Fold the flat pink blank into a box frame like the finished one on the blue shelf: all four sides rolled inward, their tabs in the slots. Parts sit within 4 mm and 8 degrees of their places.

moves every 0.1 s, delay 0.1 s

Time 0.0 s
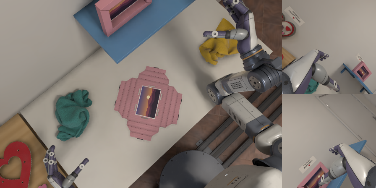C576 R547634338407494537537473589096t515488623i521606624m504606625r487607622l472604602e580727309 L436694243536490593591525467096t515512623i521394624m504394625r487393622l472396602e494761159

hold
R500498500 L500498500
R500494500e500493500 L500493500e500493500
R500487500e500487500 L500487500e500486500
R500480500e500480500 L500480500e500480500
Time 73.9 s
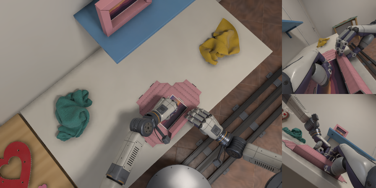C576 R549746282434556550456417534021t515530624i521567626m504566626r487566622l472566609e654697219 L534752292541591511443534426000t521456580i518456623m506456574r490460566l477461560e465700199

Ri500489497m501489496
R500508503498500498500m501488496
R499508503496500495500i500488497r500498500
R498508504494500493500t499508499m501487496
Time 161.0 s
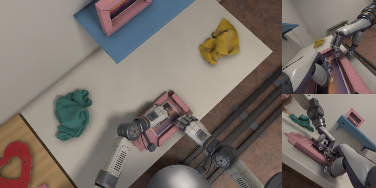C576 R539748274459582540441443557022t515528624i521567626m504563623r488566621l473568609e624710180 L524752283541591506434534434000t521456580i517451625m506456574r490460566l477461560e457699193

Rt500500501 Li499495501
Rm499497501 Li499494502
R501509502499500500500i500499499 L501507500i499493502
R501509501500500501500i500498499m500498501 L501500500
R502509501501500502500m500498502 L500496494497500499500i500498501
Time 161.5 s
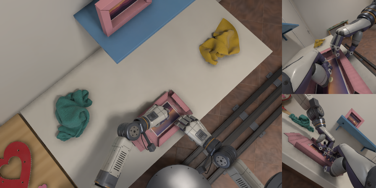C576 R539748274459582540441442557022t515528625i521566626m504563624r488566621l473568609e625710180 L524752283541591505433534434000t521456580i517451625m506456574r490460566l477461560e457699193

R502509501501500502500t500501499m500499502 L498495483495499496500
R502508500501500502500 L496498477494498495500i500503499
Rm500499502 L500502482494499495500i500503499
R500508501 L504504491i500503499
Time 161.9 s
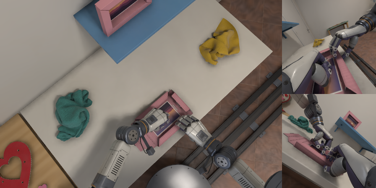C576 R539748274456579543443438555021t515528624i521566625m504564625r488566621l473568609e630708183 L524751277544590501435533431000t521456580i517449625m506456574r490460566l477461560e453699189

Ri500499500m500499501 L506503496
L504502497499500499500
Rm499500501 L502501498
L502501498i500502500e497498501
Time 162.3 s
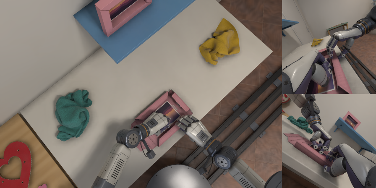C576 R539748274455578543444438554021t515528624i521565625m504564625r488566621l473568609e631708184 L525751274547588498437532430000t521456580i517451625m506456574r490460566l477461560e453700187

L503501497e497497501
Rm500501501 Le498499500
Rm500501502 L503501498
Ri500501500
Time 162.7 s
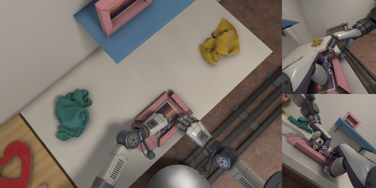C576 R539748274455578543444438554021t515528624i521565625m504564625r488566621l473568609e631708184 L525751273547588498437532429000t521456580i517452625m506456574r490460566l477461560e452699187

Rm500502502
hold
L502502499
R500507501499499499500 L501504500500500500500
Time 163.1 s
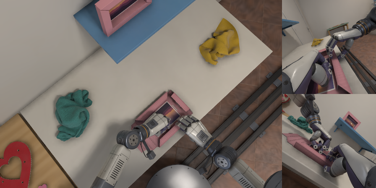C576 R539749274455578543444438554022t515528624i521565625m504565625r488566621l473568609e631708184 L526751273547588498437532429000t521456580i517452625m506456574r490460566l477461560e452699187

R500507502499498499500m500502503 L501506501500498500500
Ri500500501 L500509501
R499506502498499499500 L500511501
R499505502m500502502 L500511500i500499500
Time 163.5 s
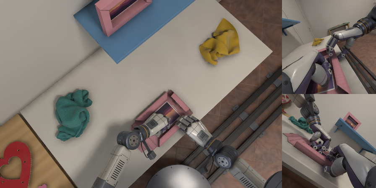C576 R540748274455578543443438553023t515528624i521566626m504566626r488566621l473568609e632708186 L526752274548588500439533428000t521456580i517454624m506456574r490460566l477461560e452700187

R498505503497500498500 L500512500
R498505503497500498500i500499499
R498505503497500498500 Li500499500
R498505503i500499499 L499512499i499496501
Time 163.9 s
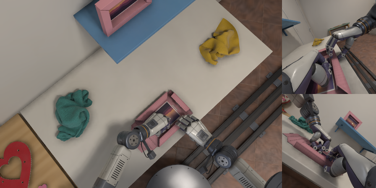C576 R539748274456579542442439554022t515528624i521566626m504566626r488566621l473568609e630709184 L526752274548588500439534428000t521456580i518455623m506456574r490460566l477461560e453701187

Rm500502501
Ri500499500
Li499496501
Li499498501
Rm499502501
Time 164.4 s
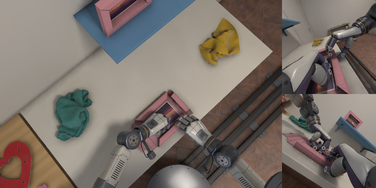C576 R539748275456580541442440555022t515528624i521565625m504565625r488566621l473568609e629709184 L526752274548588500439534429000t521456580i518455624m506456574r490460566l477461560e453701187

R499505502 Li499496501
R499504502 Li499495501
R500503501m500502501
Rm500502501
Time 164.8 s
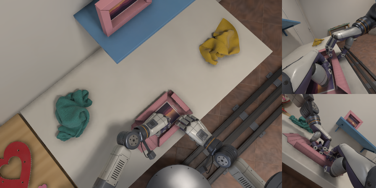C576 R539748275456580541442440555022t515528624i521565625m503566626r488566621l473568609e629709184 L526752274548588500439534429000t521456580i517453624m506456574r490460566l477461560e453701187

hold
Li499495502
Rm500499500 Li499497502
Li499495502
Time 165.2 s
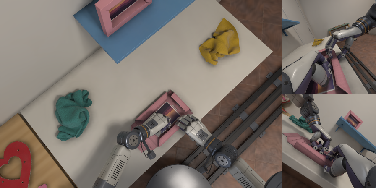C576 R539748275456580541442440555023t515528624i521565625m504568626r488566621l473568609e629709183 L526752274548588500439534429000t521456580i517453624m506456574r490460566l477461560e453701187

Li499497501
Rm501498499 Li499497501
Li499496501
R500503501
R501503500m500498499 Li499496502
